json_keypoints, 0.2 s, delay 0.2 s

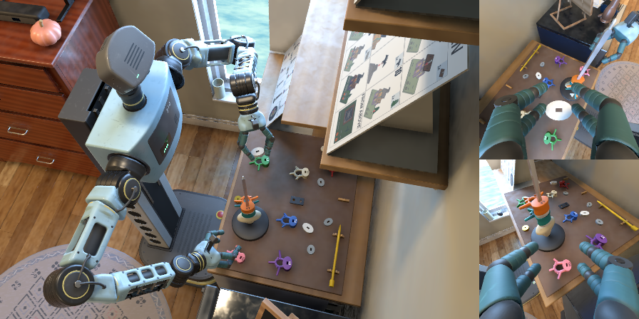R 337 -230 931, 38 66 -64, 86 -51 0, 59, tips 19 -38 131, 19 37 131, -19 37 131, -19 -37 131. L 388 33 1091, 31 -56 -77, -88 -47 -1, 33, tips 19 25 131, 19 -24 131, -19 -28 131, -19 27 131. Base. Camera 589 -631 2257, -19 47 -87, 97 24 -8
{"right": {"points": [291.3, -309.2, 1008.0, 303.4, -209.9, 930.9, 371.4, -249.7, 930.6], "thumb": [19.0, -37.6, 131.2], "index": [18.6, 37.4, 131.3], "middle": [-18.6, 37.1, 131.2], "ring": [-18.6, -37.1, 131.2]}, "left": {"points": [351.4, 100.8, 1182.9, 364.8, 20.7, 1090.6, 411.5, 45.7, 1090.9], "thumb": [18.6, 25.0, 131.2], "index": [18.6, -24.2, 130.8], "middle": [-18.6, -27.5, 131.4], "ring": [-18.6, 27.3, 131.4]}, "base": [0.0, 0.0, 0.000]}

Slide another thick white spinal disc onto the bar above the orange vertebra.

{"right": {"points": [291.2, -309.6, 1008.0, 303.4, -210.2, 931.0, 371.3, -250.0, 930.7], "thumb": [19.0, -37.1, 131.2], "index": [18.6, 37.1, 131.3], "middle": [-18.6, 36.5, 130.9], "ring": [-18.6, -36.5, 131.0]}, "left": {"points": [325.1, 30.1, 1260.8, 336.3, -50.7, 1168.8, 384.0, -26.7, 1169.1], "thumb": [18.6, 25.2, 131.3], "index": [18.6, -24.6, 130.8], "middle": [-18.6, -13.2, 127.5], "ring": [-18.6, 12.6, 127.3]}, "base": [0.0, -0.1, 0.000]}
